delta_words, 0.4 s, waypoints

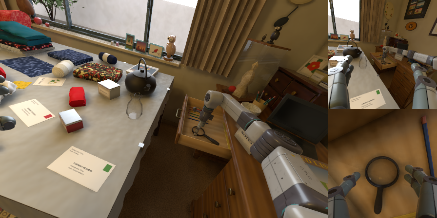R 344 558 640, 1 100 -1, 53 0 85, 100, tips 0 -59 145, 12 58 147, -12 58 147. L -230 160 177, 71 7 70, 71 -13 -70, 126, tips 0 75 145, 12 -74 147, -12 -74 147. Camera 585, 12 57 81, 98 -20 0

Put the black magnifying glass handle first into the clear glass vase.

R right 1 down 13 away 1 tipaway 0 close 1t500499500i500500500m500500500 L right 0 tipaway 0
